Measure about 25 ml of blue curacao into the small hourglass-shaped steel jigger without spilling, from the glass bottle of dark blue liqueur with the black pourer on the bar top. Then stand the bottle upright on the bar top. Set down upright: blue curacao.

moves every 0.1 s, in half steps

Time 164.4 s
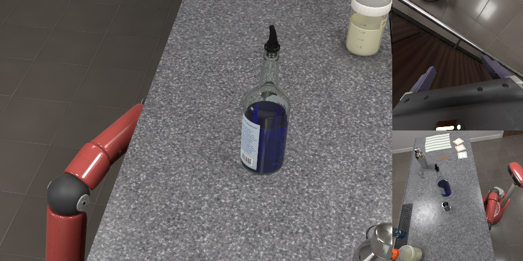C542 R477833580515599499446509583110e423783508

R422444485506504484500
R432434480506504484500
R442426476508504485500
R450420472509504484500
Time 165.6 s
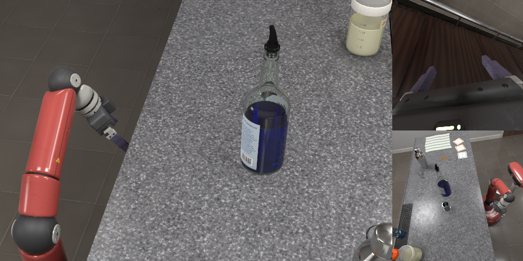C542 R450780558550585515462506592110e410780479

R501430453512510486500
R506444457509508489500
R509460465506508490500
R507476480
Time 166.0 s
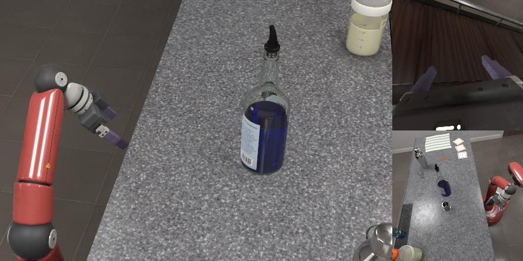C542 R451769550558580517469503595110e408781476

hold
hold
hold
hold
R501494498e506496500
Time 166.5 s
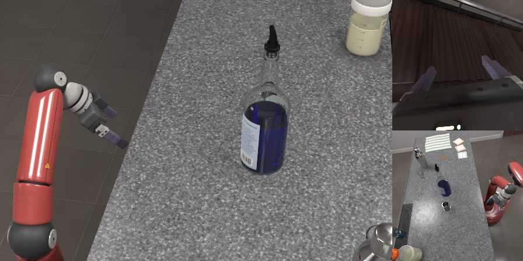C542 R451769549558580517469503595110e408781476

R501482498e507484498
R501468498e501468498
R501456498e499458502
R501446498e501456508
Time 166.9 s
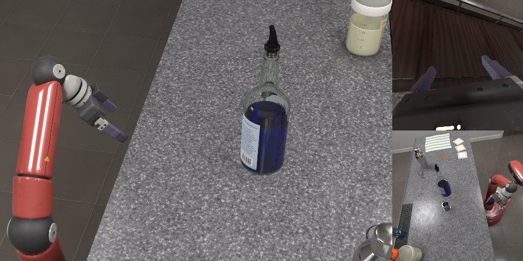C542 R451762549558580517469503595110e409775476

R501448498e502458507
R501458498e500460500
R501462498e500460497
R501460498e500460497
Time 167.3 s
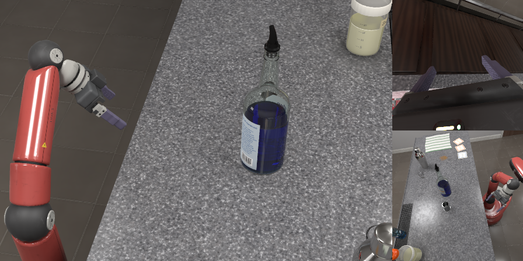C542 R451752549558580517469503595110e409765477

R501458498e500458500
R501464498e500460494
R501478498e499468489
hold
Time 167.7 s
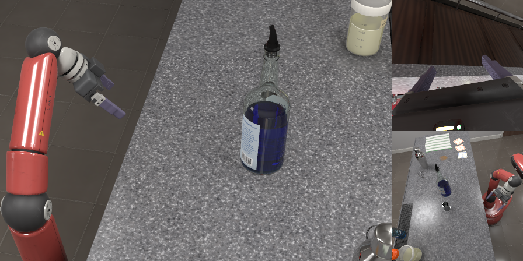C542 R451745549558580517469503595110e409757476

hold
hold
hold
hold
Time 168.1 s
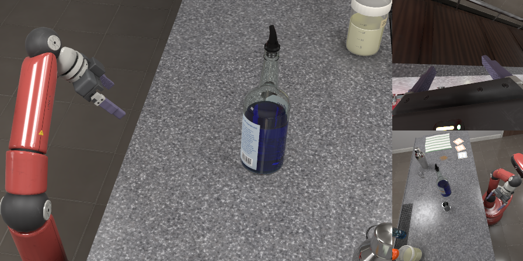C542 R451745549558580517469503595110e409757475

R520488483502506494500
R545478467504512490500
R565468450503518484500
R576464444503520481500
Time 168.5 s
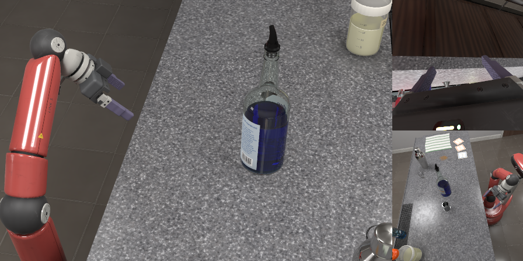C542 R459741543565575513477503597110e409757474

R578464438504522480500
R581466435504522480500
R581468435503522481500
R579468434501522480500
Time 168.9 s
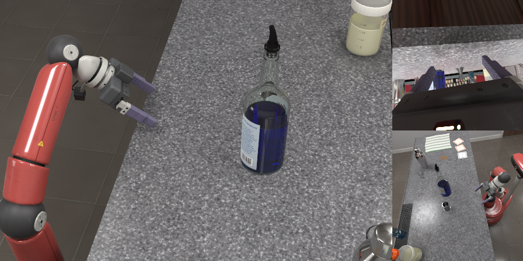C542 R476734530576564503494503600110e407757471

R579470434501522480500
R578470432501522480500e504502495
R578470432500522479500
R578472435500520479500
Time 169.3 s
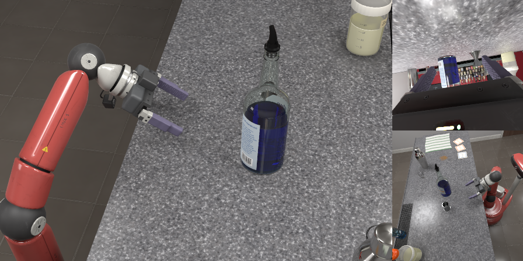C542 R493727515585552490511502599110e408758471

R571476443500516482500
R563480452499514483500
R552484465499510486500
R538490478498506490500
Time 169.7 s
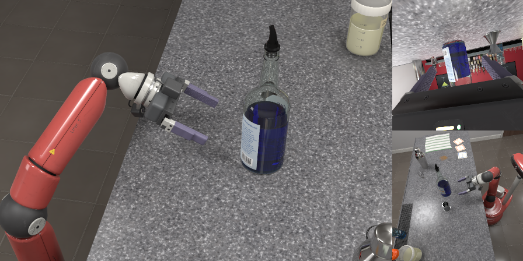C542 R507723505589542481521500598110e408757473

R519494487
R507498495500500497500
hold
hold
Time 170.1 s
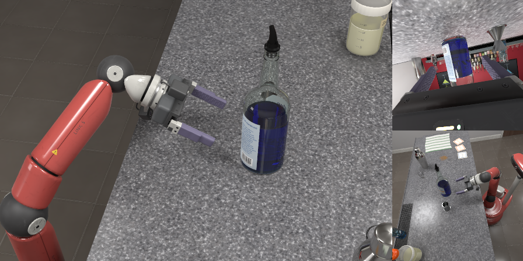C542 R510722503590539479522500598110e408757473

R519494490500502494500
R540488482499504489500
R559490478498504487500
R572492478496502486500
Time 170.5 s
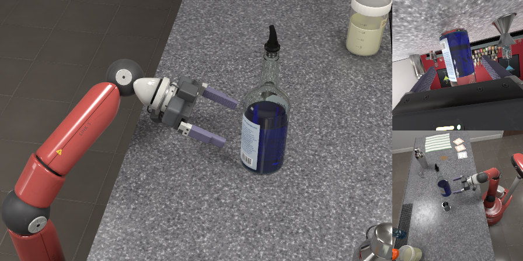C542 R518720500592533477524500597110e410757475

R578494478496500483500
R575494478496500483500
R564496482496500486500
R552498487496498489500
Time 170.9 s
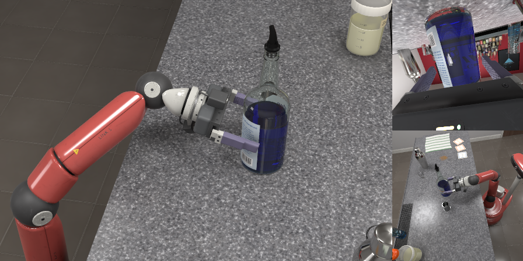C542 R532719496594523476525500597110e414756480

R535498488498498493500
R521498492500500494500
R508500497
R503500497
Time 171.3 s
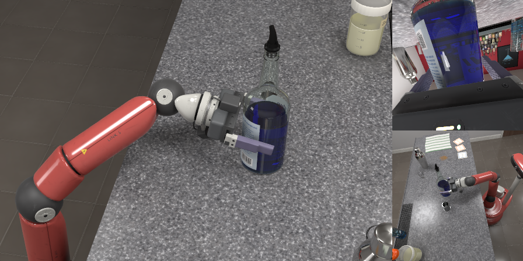C542 R539719494596518476524500597110e415756482

hold
hold
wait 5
R498498499500500500460
R498498499500500500460
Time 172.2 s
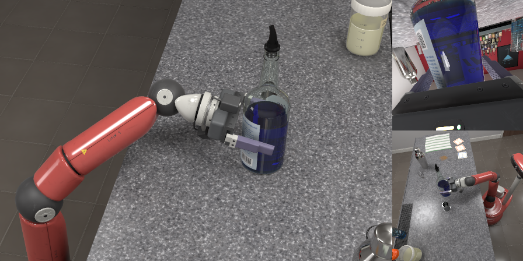C542 R539719494596518476524500597105e415756482

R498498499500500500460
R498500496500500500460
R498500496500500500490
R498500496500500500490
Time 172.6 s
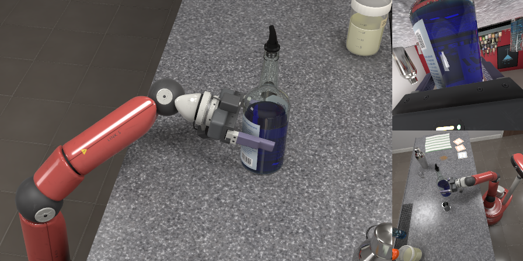C542 R539719495596518477524500597091e415756482

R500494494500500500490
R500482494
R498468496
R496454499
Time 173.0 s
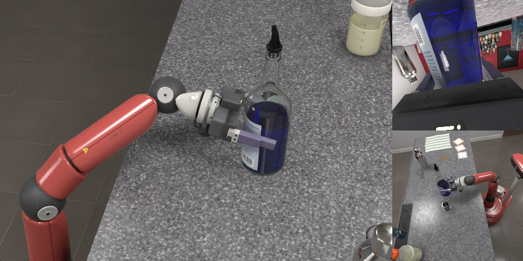C542 R540718494596518476524500597092e417756484

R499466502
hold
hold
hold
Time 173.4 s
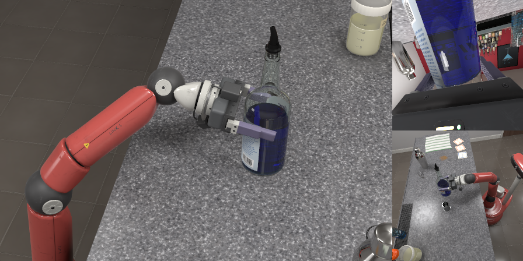C542 R539712494596518476524500597094e419756487

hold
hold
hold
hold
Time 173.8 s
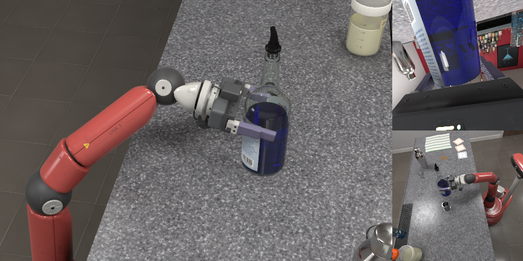C542 R539712494596518477524500597094e419756487

hold
R499500502500500500519
hold
hold
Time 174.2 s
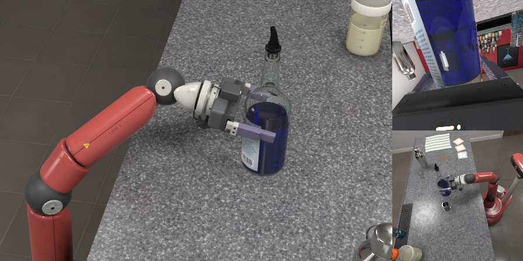C542 R539712494596518476524500597109e419756487

R498498496
R500502494
R501518496
R501534496
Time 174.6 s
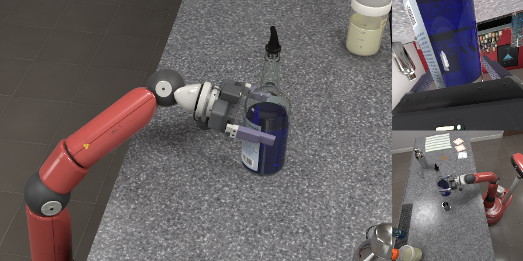C542 R540714494596518476524500597110e418756486

R500532494
R500524494
R500512497
R500504497
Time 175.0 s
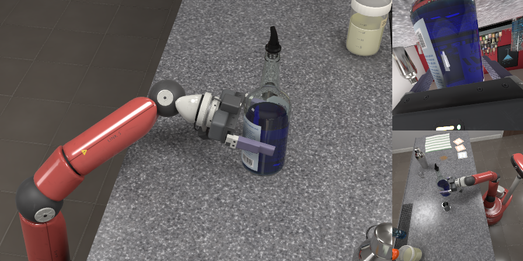C542 R540719494596517476524500597110e415756482

hold
hold
R498500499500500500460
R498500499500500500460
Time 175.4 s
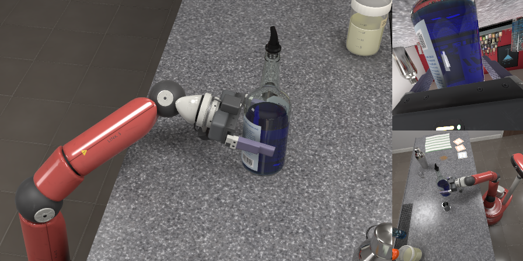C542 R540719494596517476524500597110e415756482

R500498497500500500460
R500498497500500500460
R500498497500500500490
R500498497500500500490
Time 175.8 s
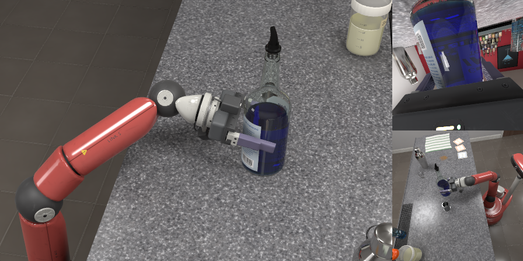C542 R540719494596518477524500597091e415756482

R500496497500500500490
R500486497
R500474497
R497458497
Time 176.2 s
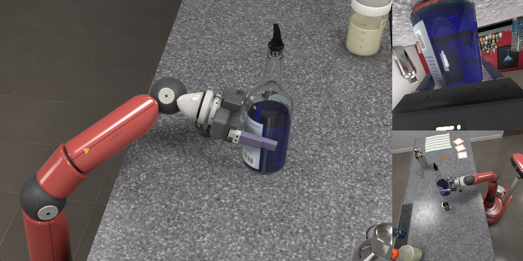C542 R540717494595518476524500597091e416756483

R494454498
R494464498
hold
hold
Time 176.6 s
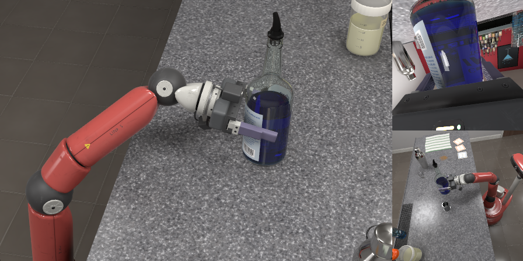C542 R540712493596518476524500597091e419756487

hold
hold
hold
R496494499
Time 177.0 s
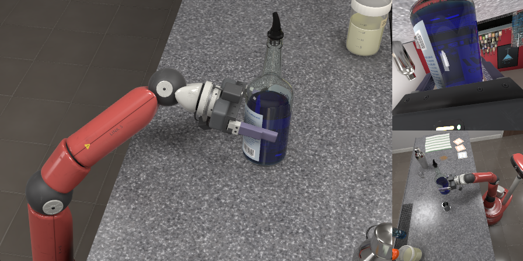C542 R540712493596518477524500597091e419756487

hold
hold
R496494499
hold
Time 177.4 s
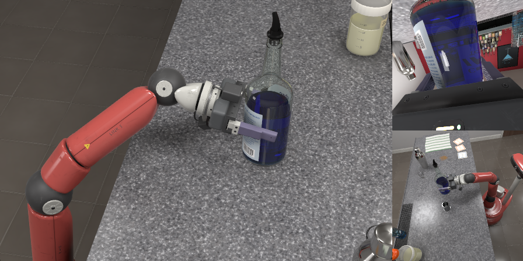C542 R540712493596518476524500597091e419756487

hold
R492494491490500502500
R488494484480500504500
R484494476472500505500
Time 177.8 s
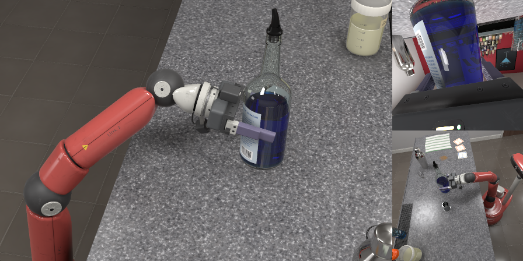C542 R538712491595517475524511597091e418756486

R483494474469500505500
R483494474468502506500
R484494476468502506500e493500478
R485494474468500506500
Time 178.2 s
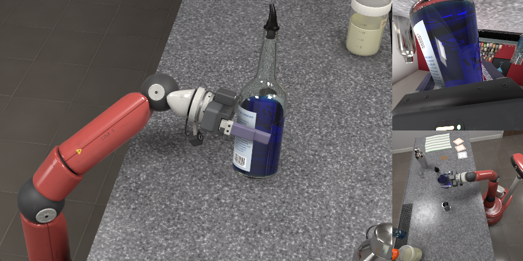C542 R535711486594515470523536590091e416756481

R485494474468500509500
R483496474468502509500
R484498478468502506500
R486500477467500508500
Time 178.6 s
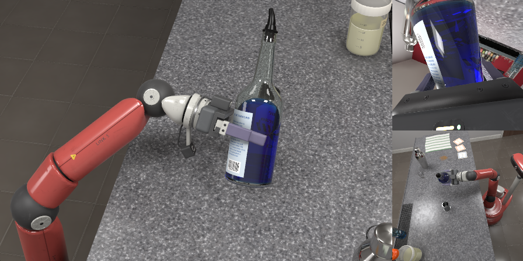C542 R533712480593513465521559578091e413756477

R486502477468500509500
R487504478468502509500
R487506478468502509500
R490508481468500509500
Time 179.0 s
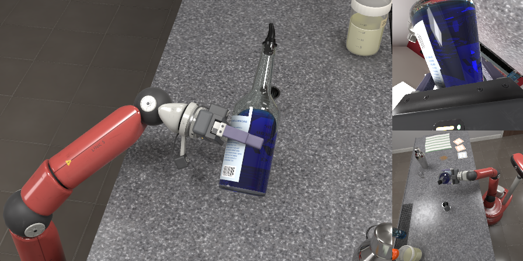C542 R531714476592512462517576563091e410757473

R489510480468500512500
R490512481468502512500
R492512482468502512500
R492512485470500511500
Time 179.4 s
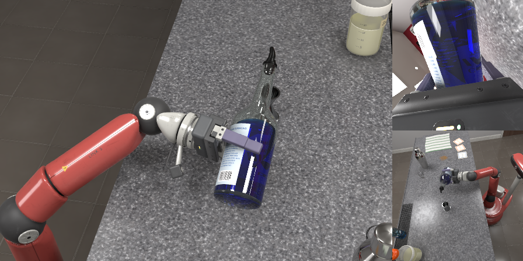C542 R529718472590510458508591540091e408758469

R493512486474500509500
R495510488481500507500
R497506495486500504500
R497500497493500502500
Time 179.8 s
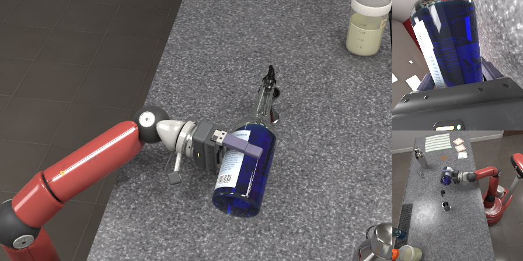C542 R529720470590508457504596528091e405758467

hold
hold
R497494500498500499500
hold
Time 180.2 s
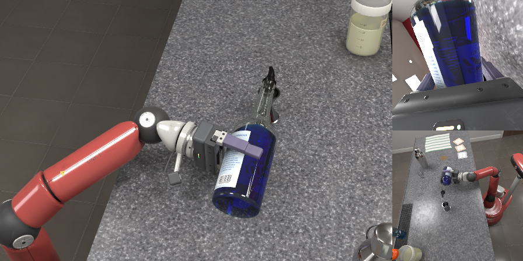C542 R529721470590508457504596527091e405758467

hold
hold
hold
hold
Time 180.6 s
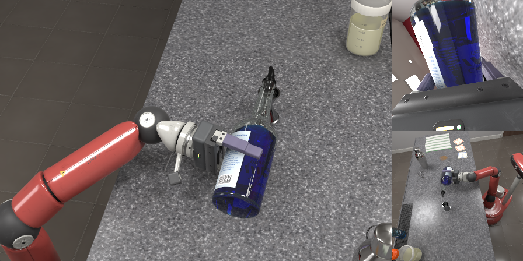C542 R529721470590508457504596527091e405758467

R497492500
hold
hold
hold
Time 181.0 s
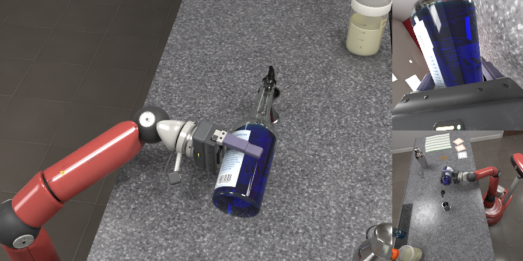C542 R529720470590508457504596527091e405758467

R495506496486500504500
R492516493473500506500
R494508492472500508500
R495496493474500509500
